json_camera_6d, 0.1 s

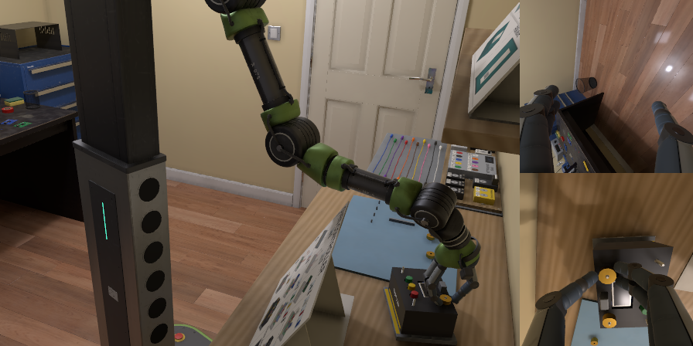R 414 275 1062, -4 91 41, -100 -4 0, 23, tips 0 -21 145, 12 19 147, -12 20 146. L -636 -127 1952, 3 40 92, -14 91 -39, 126, tips 0 75 145, 12 -74 147, -12 -74 147. Base. Camera 1620, 3 -91 -41
{"right": {"position": [0.414, 0.275, 1.062], "rotation": [-0.021, 0.405, -0.914, -0.999, -0.044, 0.004], "gripper": 0.023, "thumb": [0.000, -0.021, 0.145], "index": [0.012, 0.019, 0.147], "middle": [-0.012, 0.020, 0.146]}, "left": {"position": [-0.636, -0.127, 1.952], "rotation": [0.990, 0.115, -0.077, -0.136, 0.909, -0.393], "gripper": 0.126, "thumb": [0.000, 0.075, 0.145], "index": [0.012, -0.074, 0.147], "middle": [-0.012, -0.074, 0.147]}, "base": [0.000, 0.000, 0.000]}

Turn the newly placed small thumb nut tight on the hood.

{"right": {"position": [0.415, 0.274, 1.063], "rotation": [0.486, 0.377, -0.789, -0.873, 0.170, -0.456], "gripper": 0.026, "thumb": [0.000, -0.021, 0.145], "index": [0.012, 0.021, 0.147], "middle": [-0.012, 0.021, 0.146]}, "left": {"position": [-0.636, -0.127, 1.952], "rotation": [0.990, 0.115, -0.077, -0.136, 0.909, -0.394], "gripper": 0.126, "thumb": [0.000, 0.075, 0.145], "index": [0.012, -0.074, 0.147], "middle": [-0.012, -0.074, 0.147]}, "base": [0.000, 0.000, 0.000]}
